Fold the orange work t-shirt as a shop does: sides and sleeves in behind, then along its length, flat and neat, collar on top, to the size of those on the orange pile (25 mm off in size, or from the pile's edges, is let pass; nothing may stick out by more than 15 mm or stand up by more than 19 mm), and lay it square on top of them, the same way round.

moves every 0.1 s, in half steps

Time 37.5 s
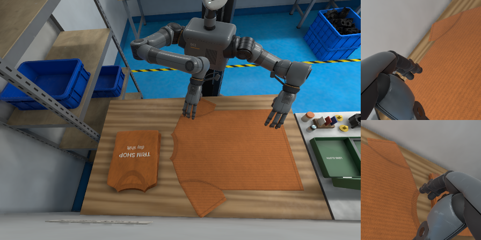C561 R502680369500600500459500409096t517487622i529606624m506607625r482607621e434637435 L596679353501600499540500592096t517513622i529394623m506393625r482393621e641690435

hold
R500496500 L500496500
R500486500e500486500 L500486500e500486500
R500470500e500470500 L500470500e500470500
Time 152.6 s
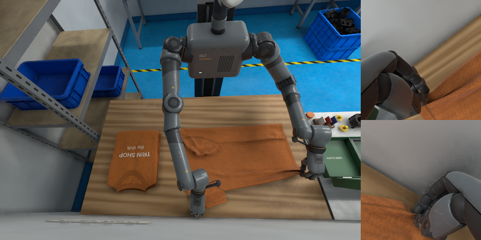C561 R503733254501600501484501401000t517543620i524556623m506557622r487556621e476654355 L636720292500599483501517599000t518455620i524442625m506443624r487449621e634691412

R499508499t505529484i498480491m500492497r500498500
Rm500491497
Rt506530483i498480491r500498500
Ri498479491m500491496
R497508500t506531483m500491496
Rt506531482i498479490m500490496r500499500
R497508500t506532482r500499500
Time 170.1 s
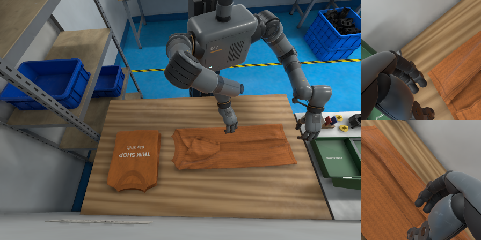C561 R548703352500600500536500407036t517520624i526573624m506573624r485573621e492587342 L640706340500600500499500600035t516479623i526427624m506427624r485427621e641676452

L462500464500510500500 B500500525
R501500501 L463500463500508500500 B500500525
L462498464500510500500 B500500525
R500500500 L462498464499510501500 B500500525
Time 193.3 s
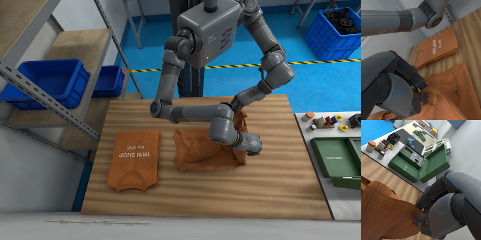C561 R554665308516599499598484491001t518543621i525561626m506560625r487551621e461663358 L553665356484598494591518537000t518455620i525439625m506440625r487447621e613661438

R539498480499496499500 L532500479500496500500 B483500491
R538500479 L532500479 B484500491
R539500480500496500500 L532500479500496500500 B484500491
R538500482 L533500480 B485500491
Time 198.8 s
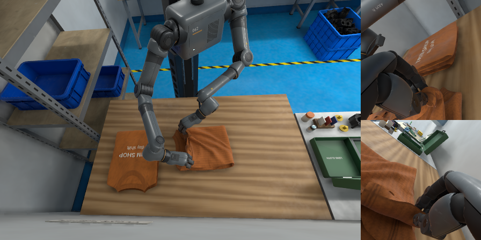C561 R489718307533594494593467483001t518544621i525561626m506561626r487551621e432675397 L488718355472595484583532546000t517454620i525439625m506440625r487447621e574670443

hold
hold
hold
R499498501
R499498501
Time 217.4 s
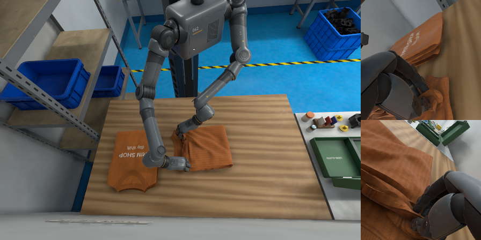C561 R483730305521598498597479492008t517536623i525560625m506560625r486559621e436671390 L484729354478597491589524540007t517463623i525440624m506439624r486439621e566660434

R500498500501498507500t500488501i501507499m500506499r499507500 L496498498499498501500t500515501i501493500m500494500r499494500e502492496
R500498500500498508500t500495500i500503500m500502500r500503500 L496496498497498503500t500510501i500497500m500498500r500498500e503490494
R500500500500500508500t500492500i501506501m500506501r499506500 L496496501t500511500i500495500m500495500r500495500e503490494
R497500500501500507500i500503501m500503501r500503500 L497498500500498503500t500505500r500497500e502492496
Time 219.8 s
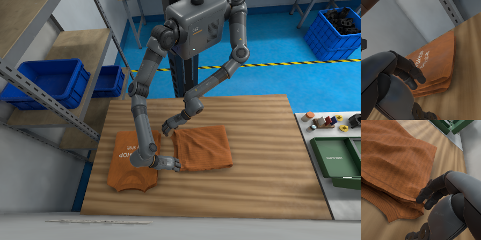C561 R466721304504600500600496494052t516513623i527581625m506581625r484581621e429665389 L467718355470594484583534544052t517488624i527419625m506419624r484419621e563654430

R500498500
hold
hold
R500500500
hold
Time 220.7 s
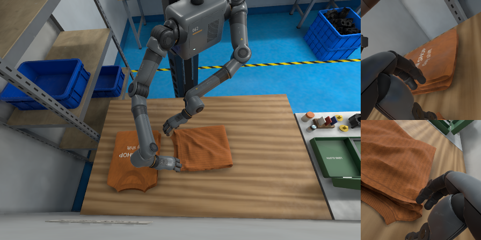C561 R468720303505600500600495494052t516513623i527581625m506581625r484581621e429664389 L469716355472595484582532548051t517487624i527420625m506419624r484419621e565655431

R519490497m500499500 L520488507502488496500m500501500r500501500e525512510
R520490498 L522488507503486497500e526516511
R521488497500498500500 L524486505503484497500e525516512
R521488497 L524486505503484494500e524512511
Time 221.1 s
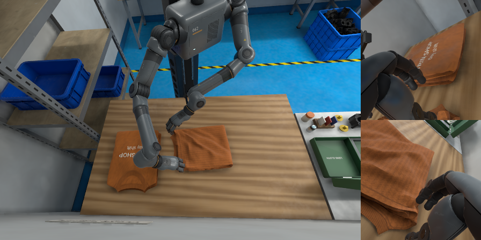C561 R472718303505600499600495495051t516513623i527581625m506580625r484581621e430664387 L473714356476596483577530556050t517487624i527420625m506420624r484420621e571658433

R521488497501498499500r500499500 L525486504503482494500t500499500e522504507
R523488498 L527486505504482496500e524498505
R526488498500498500500 L528486507504482496500e525496504
R526488498 L529486506504480496500e522502507
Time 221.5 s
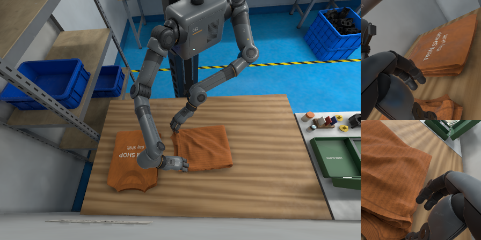C561 R477715302505600500600495497051t516513623i527581625m506580625r484580621e432664386 L480711358482597483569525568049t517486624i527420625m506420624r484420621e576658434

R527486497500498500500t500501500 L529486506504478496500r500501500e518508511
R530486497499496499500i500499500 L529486506504478496500i500501500m500501500
R528490498 L529488506504478496500
R528490498500498500500 L532490503504476496500
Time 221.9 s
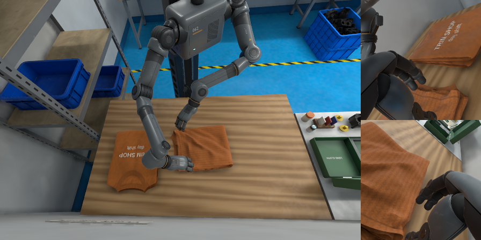C561 R484713301506600500600494499050t516514623i527580625m506580625r484580621e434664384 L487708359488598484556520580049t517486624i527421625m506421624r485421621e580660437

R530488497 L531490504504474496500
R531490499500498500500m500499500 L532492503503474497500
R534490499 L534496504504474499500
R533492500500498500500 L534498504506472497500
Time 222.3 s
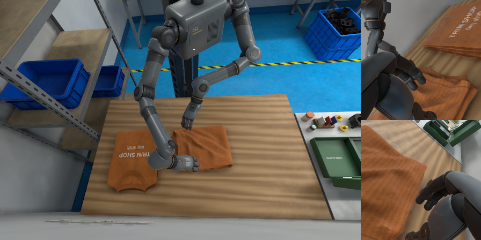C561 R491710301506600500600494500050t516514623i527580625m506580625r484580621e437664382 L495707360493599485539517591049t517486624i526421625m506421624r485421621e582663440

R533494500r500499500 L535498503504472496500
R534494499500498500500t500501500i500499500 L534496501503472497500
R534496499500498500500 L534498501504470499500
R534496499500498500500 L535498503504468499500e500506506
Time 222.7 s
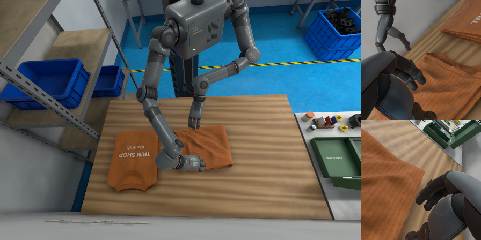C561 R498710301506600500600494502049t517514623i526579625m506579625r485579621e441664380 L503706360497599487518513598049t517486624i526421625m506421624r485421621e582666443

R535498500m500499500 L535498503504468499500r500501500
R537500502500498500500 L535498503504468499500t500495500i500503500m500501500
R537500502499498501500 L535498503504468499500t499500500i500501500m500500501
R538498500 L537498502506468500500t499500500m500501500
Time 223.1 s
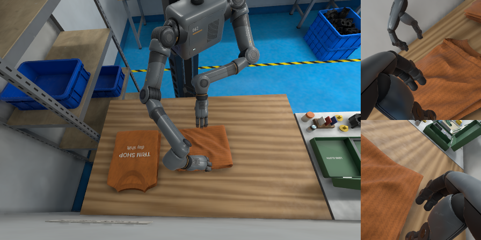C561 R506709301505600500600495503048t517514623i526579625m506579625r485579621e446664379 L511706361500599490493510599046t517484624i526422625m506421625r485421621e582668444

R538500503499498501500 L535498500504466502500
R538502503 L534498501503466500500
R538500503501498501500 L534500501504468499500e492504500
R538500503 L533500500504468499500e492502497
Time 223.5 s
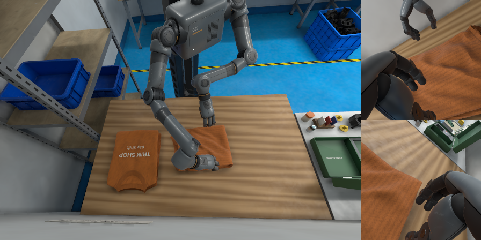C561 R515710301504600501600496504048t517514623i526579625m506579625r485579621e451664377 L519706362502600493468507595046t517485624i526422625m506422625r485421621e580670445

R535500503500500503500 L530498500503468500500
R521500502 L518500499500480500500
R507498502 L506500500500494500500
hold
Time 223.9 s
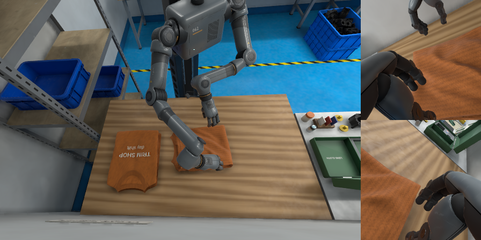C561 R518710302503600500600497504048t517514623i526579625m506579625r485579621e453664376 L522706362502600494457506590046t517485624i526422625m506422625r485421621e579671445

hold
R500500500
hold
R510500502499498501500 L506498500500494500500
R525500504 L517498498501480499500
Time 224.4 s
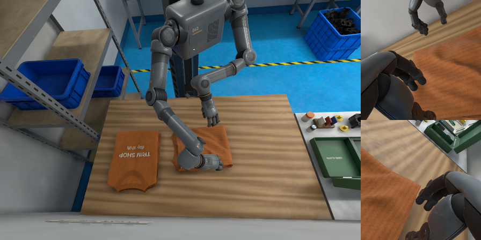C561 R518710302503600500600497504048t517514623i526579625m506579625r485579621e454664376 L522706362502600494456506590046t517485624i526422625m506422625r485421621e579671445

R535500503499498501500 L526500498503470500500
R537502504500498503500 L528502498503468500500
R537500504t500501500i500499500r500499500 L528504498501468501500
R532502506 L526506498501468501500e489496494
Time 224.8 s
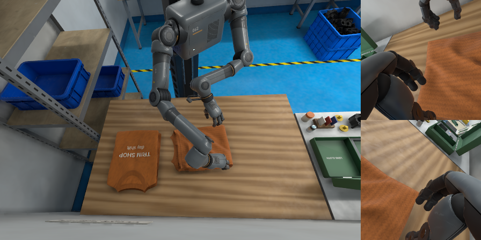C561 R526710303501600500600499506048t517514623i526579625m506579625r485579621e459664375 L527706362503600496438505578046t517485624i526422625m506422625r485421621e575672445

R531500504499500501500 L524508500501470501500t500499500i500501500r500501500e498486486
R531502507 L523510498501470501500e499482484
R531502507 L524514497503470500500e499482484
R528502504 L521514497503472500500e499482484
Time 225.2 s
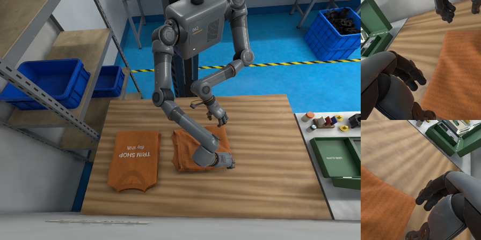C561 R533711304500600500600500506047t517515623i526578625m506579625r485579621e463663374 L533708361502600498421503561045t517484624i526423625m506422625r485422621e574669442

R527504505 L520516498501472501500e501484486
R524508508 L520516498501472501500e499484487
R524510508t500501500i500499500m500499500r500499500 L519516497501476501500m500501500e498484486
R524512508 L517516498501476501500e498484486
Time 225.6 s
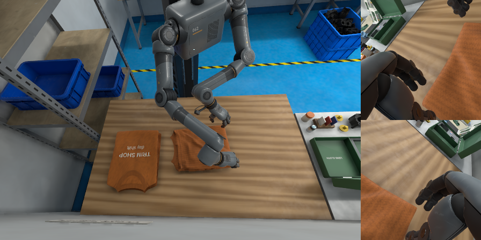C561 R539712305500600500600500506047t517515623i526578625m506578625r485578621e466664375 L538712361501600500409502542045t517484624i526423625m506422625r485422621e574665439

R522514509 L517516498501476501500e496482487
R518514511 L516516496500478500500e496482487
R517514509 L513516496500478500500e496482487
R517514509 L513514499501480501500e496484487
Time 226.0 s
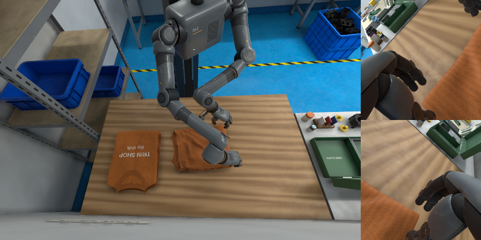C561 R543716307500600500600500506045t517516623i526578625m506578625r485578621e469665375 L541715360501600500403501525045t517484624i526423625m506423625r485422621e573661436

R515512508 L511512498501482501500e496484490
R514512506 L511512498500484500500e495488491
R510510505 L507508499500488500500e495492494
R506504503 L504504499500494500500
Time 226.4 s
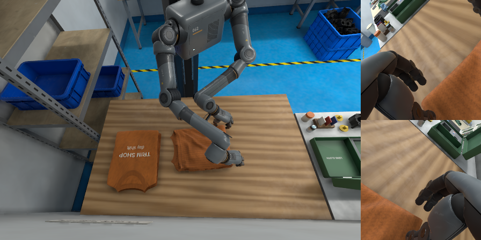C561 R546718308500600500600500506045t517516623i526578625m506578625r485578621e471666376 L543718360500600500401500514045t517484624i526423625m506423625r485422621e572659434

hold
hold
hold
R504504502500500503500 L506502500500500503500
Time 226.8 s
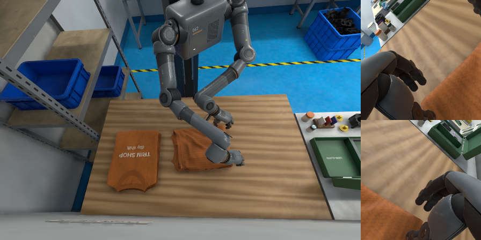C561 R547718309500600500600500506045t517516623i526578625m506578625r485578621e471666376 L544718359500600500401500512045t517484624i526423625m506423625r485422621e572659434

R510506502 L513506499e514494501
R515510502501502504500 L518512499500498503500e517490498
R518512502500502506500 L517514498500498506500t500499500e517492501
R515514502500502506500 L516516499500498506500e514500503
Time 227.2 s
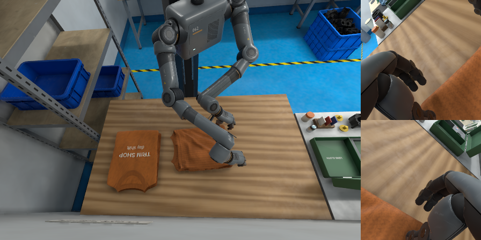C561 R550720309497600500600503505045t517516623i526578625m506578625r485578621e475665376 L547720359497600500401497511045t517484624i526423625m506423625r485422621e575657434

R511516503500502506500 L513516499501498504500
R508518503 L508520500501498504500
R504520502500500503500 L504520499500498506500
R504522502498500504500 L504522499501498504500
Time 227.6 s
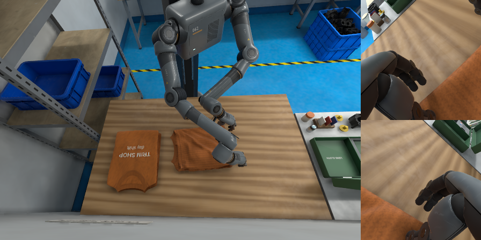C561 R551725309493600500600507504045t517516623i526578625m506578625r485578621e478664376 L549725359493600500401493509044t517483624i526423625m506423625r485422621e576659435

R503522500498500504500 L504520499501498504500
R503518500500500503500 L501518499e499500501
R501514501 L500516500e500494497
R501508501 L500510500499500501500
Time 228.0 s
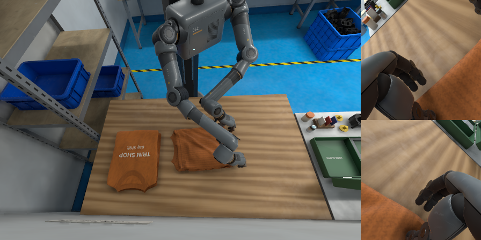C561 R552729310491600500600509504045t517516623i526578625m506578625r485578621e481664376 L549729359492600501401492508044t517483624i526423625m506423625r485422621e576659435

L500502500
R500500500
Rt500501500
hold
L500500500
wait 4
R500502500 L500502500
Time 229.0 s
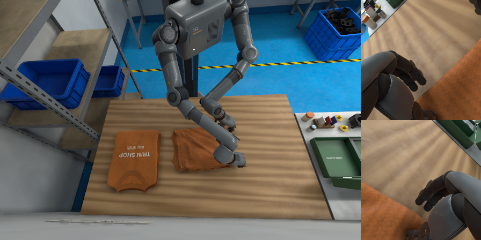C561 R552729310492600500600508504045t517516624i526578625m506578625r485578621e481664376 L549729358491600500401491508044t517483624i526423625m506423625r485422621e576659435

R500504500
R500504500 L499504501
R500504500t500501500 L500504500
R500504500 L500504500
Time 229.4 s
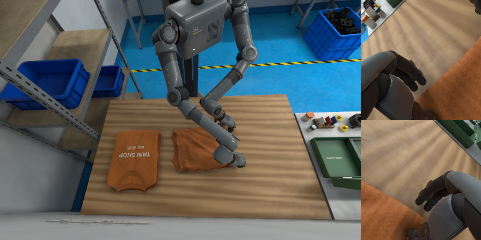C561 R552730309492600500600508504045t517516624i526578625m506578625r485578621e481664376 L549730359491600500401491508044t517483624i526423625m506423625r485422621e576659435

R500504500 L500504500
R499504501 L500504500
R499504501 L500504500
R500504500 L500504500
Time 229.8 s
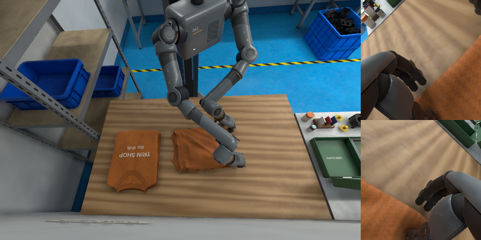C561 R552730310492600500600509504045t517516624i526578625m506578625r485578621e481664376 L549731358491600500401491508044t517483624i526423625m506423625r485422621e575659435

L500504500
hold
L500502500
hold
Lt500501500
hold
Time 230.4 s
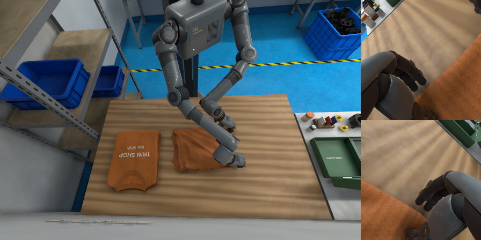C561 R552731310491600500600509504045t517516624i526578625m506578625r485578621e482664376 L549731358491600500401491508044t517484624i526423625m506423625r485422621e575660435

hold
hold
hold
Lt501500500
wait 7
R500504500 L500502500
L500504500t499500500
R500504500t500500501 L499506501
L499506501
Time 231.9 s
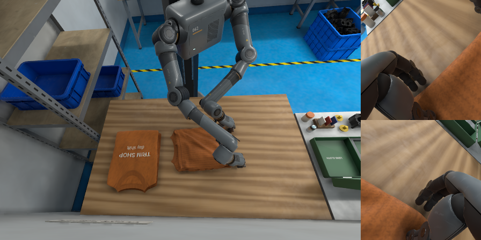C561 R552731310491600500600509504045t517516624i526578625m506578625r485578621e482664376 L549732359491600500401491508044t517484623i526423625m506423625r485422621e574660435

R500504500
R500506500
L500504500
Rt500500499
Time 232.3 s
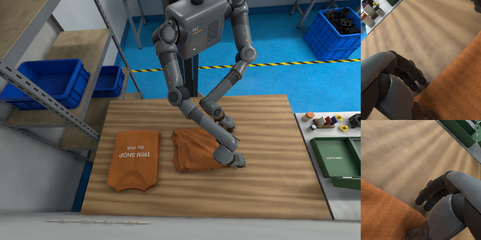C561 R552731310491600500600509504045t517516624i526578625m506578625r485578621e482664376 L549732359491600500401491508044t517483623i526423625m506423625r485422621e574660435

L499504499
hold
Lt500501501
R500504500500500500500t500501500
Rt500503500i500497500m500497500r500497500 Lt501499500i500502500m500502500r500503500
R497504500t500506500i500496500m500498500r501494500 Lt501495499i500503500r501507500
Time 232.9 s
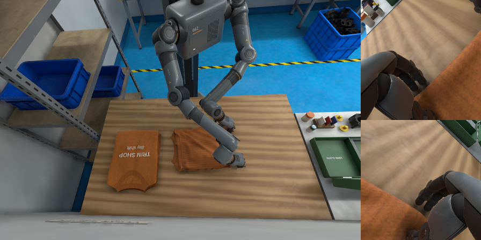C561 R552731310491600499600509504044t517516623i526577625m506577625r485577621e482664376 L549732359491600500401491508043t516483624i526423625m506423624r485423621e574660435

R494504500t500502500i500498500m500498500r500498500 L497504500t500497500i500502500r500502500
R494506500t500504500i500497500m500498500r500496500 L494504500t500495500i500502500m500501500r500504500
R496506498t501514498i499492499m500495499r500495500 L494504500t501486498i499507499m500504499r500503500
R496504498t500504500i500497500m500496500r500498500 Lt500498500i500504500m500504500r500502500
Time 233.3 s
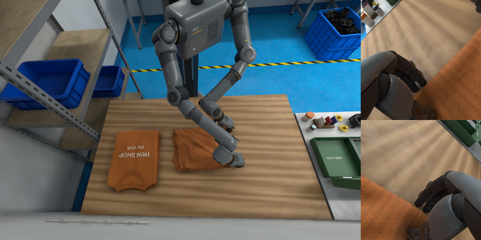C561 R551731310491600499600509504038t517520623i526573625m506574625r485573621e481664376 L548732359491600500401491509037t516479624i526426625m506425624r485427621e573660435

R494504500t501509499i500495499m500497499r500495500 L497504500t501490498i500505499r500503500
Rt500499500i500500501m500499500r500499500 L497504500t502478493i499512497m500507498r500504500
R496504498t501505499i500496499m500498499r500496500 L496504501t504465486i498519494m500511497
R494506500t502519495i499488497m500494499r500496500 L497504500t505467486i498519494m500511497r500504500
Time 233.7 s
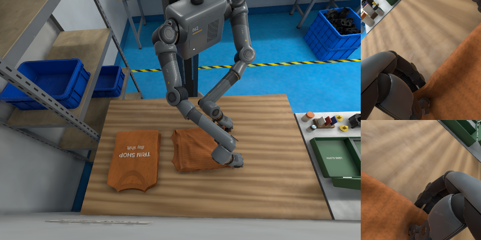C561 R550731310491600499600509504028t517525623i526569625m506571624r486568621e480665376 L547732359491600500401491509014t517464620i525436623m506432623r486432621e573660435

R494506500t504533488i498480493m500489497 L496504498t503478490i499515496m500509498r500504500
R496504498t504535485i498480493m500489497r500497500 L494502500t503482492r500504500
R497504500t504527487i499484494m500490497r500496500 L494504500t503483492m500508498r500505500
R497504500t504523489r500495500 L494504500t502485494i499515495m500508498r500505500
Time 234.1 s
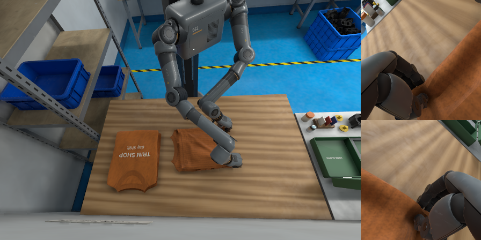C561 R549731309491600499600509504003t517542619i525560623m506563622r486564621e479665377 L546732359491600500401491508003t518456619i525437624m506436623r486436621e572660435

R494504500t504522489i498481493m500491497r500495500 Lm500508498
R494506500m500490497r500496500 L494504500t502485494i499515495m500508498r500503499
R493506498t504523488i498479492m500489497r500497500 L492504500t503481491i499517494m500509497r500503499
R492506500r500497500 L492504500t503477488i498521492m500511496
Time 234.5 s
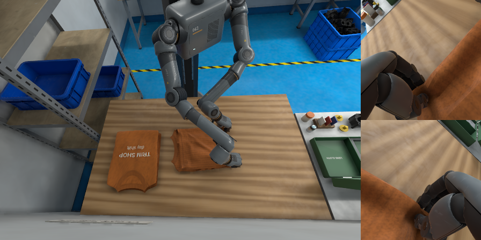C561 R548731309491600499600509504001t517543619i525560624m506562624r486558621e478665377 L545733359491600500401491508003t518456620i525437624m506436624r486440621e571660435

R492506500t504525487i498479491m500489496 L493504501t504475486i498522491m500512495
R490506498t505527486i498477490m500488495r500498500 L493504501t504474485i498523491m500512495r500502500
R490506498r500498500 L492504500t504473485m500512495r500502500
R490506498t505527485i498476490m500487495 L492504500i498524490
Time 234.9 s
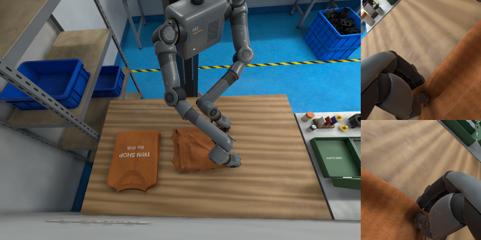C561 R547731310492600499600508504001t517544620i525560624m506562624r487555621e477666377 L544733359491600500401491508002t518456620i525437624m506437624r486441622e570660435

R490506498t505527485 L492504500m500513495r500503499
Rt505528484m500486494r500499500
Ri498475489r500498500
Rm500486494 Lt504472485i498525490
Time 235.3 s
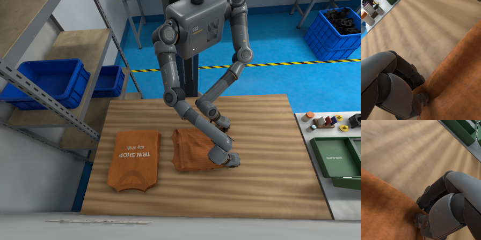C561 R546731310492600499600508504000t517543620i525559625m506561625r487554621e476666377 L543733359491600500401491508002t518456620i525437625m506438625r486442621e570660435

R497506497t505529484 Lt504472484
hold
R499506499m500486494 L500504500i498526489m500514494r500503500
Rt505530483i498474488r500499499
Lt504471483
Rm500485493
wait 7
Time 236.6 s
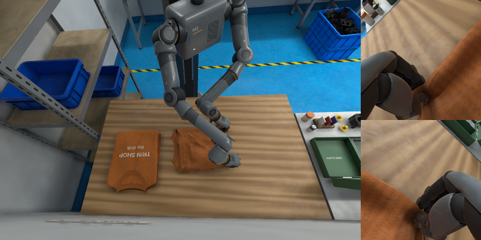C561 R546731309492600500600508504000t517543620i525559625m506560625r487552621e477666377 L543733359491600500401491508001t518456620i525437625m506438625r487443622e570660435

R496496498 L497492500501500499500
R494484500501500499500 L497480500e506484492
R494472497 L497470500500500497500e513472485
R496464498500500497500r500499500 L499462501r500502499e516466482
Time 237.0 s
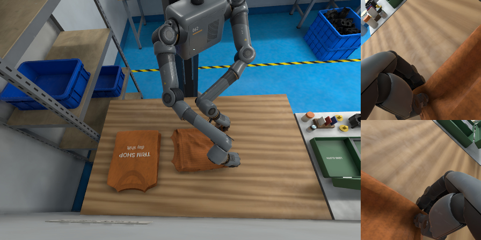C561 R545727309492600500600508504000t517543620i525559625m506560625r487552621e474666377 L543728359493600500401493508001t518456620i525438625m506438625r487444622e572657433

R497458500499500496500 L497456503500500497500e515462481
R497454500i498474488 L499454501502500496500e512458481
R497454500500500497500 L496452501502500496500e509460483
R496454498502500496500 L497452500502500496500e508458485
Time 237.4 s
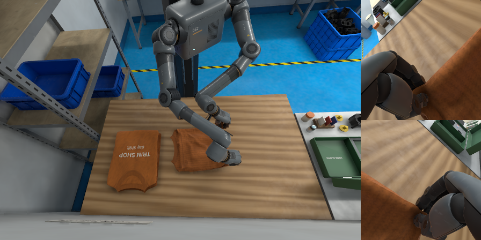C561 R545718309495600500600505504000t517543620i525559625m506560625r487551621e470666376 L542719359495600501400495508001t518456620i525438625m506438625r487444621e575649429

R497454500502500496500t506531482m500485493 L499452501499500496500e509452483
R497454500500500497500 L497454503499500496500e508460488
R497458500500500497500 L499456501502500496500e502476493
R497462500502500496500 L497460500e502484496
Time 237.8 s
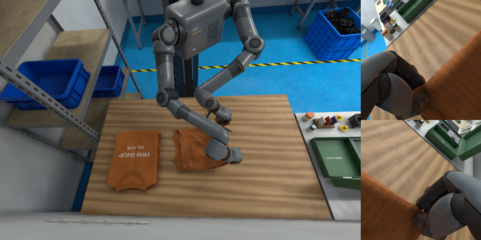C561 R544708309497600500600503504000t517543620i525559625m506560625r487551621e467664375 L542708359498600501400498508001t518456620i525438625m506438625r487444621e576641427

R497468500500500497500 L497466500500500497500e500482494
R497474500500500497500 L499474501e502476493
R500484500 L500484500e502484496
hold
